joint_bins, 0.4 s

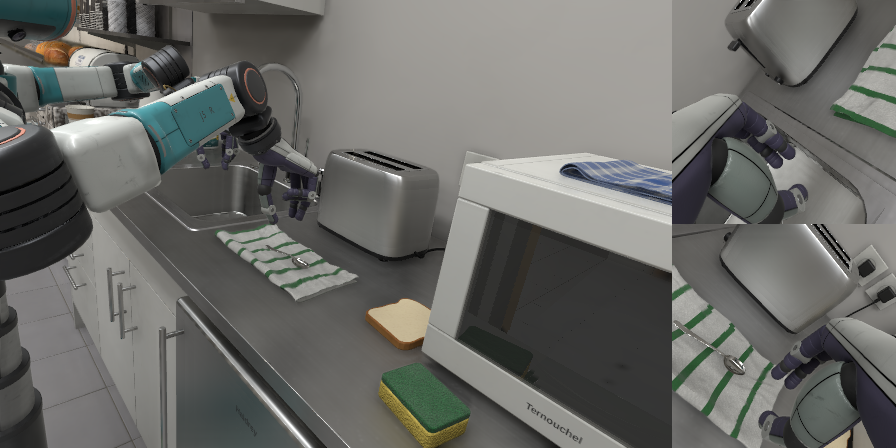R joints -23 90 45 128 77 -72 31, 443 -354 1044, 3 -8 -100, 99 14 2, 32, tips 15 24 122, 24 71 123, 6 71 123, -9 31 78, -18 32 70. L joints 99 31 -78 124 65 -90 74, 460 -11 1043, 0 0 -100, -96 29 0, 26, tips 15 -27 122, 21 -68 123, 4 -68 122, -13 -68 120, -27 -70 108. Torso joints 353. Camera 83 -933 1289, 59 73 -35, 80 -59 13

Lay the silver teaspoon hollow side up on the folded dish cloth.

137 93 165 118 149 82 102 120 128 122 128 128 134 128 128 134 128 128 128 128 128 128 128 128 128 128 128 128 128 128 71 128 128 128 128 128 128 128 128 128 128 128 128 128 128 128 128
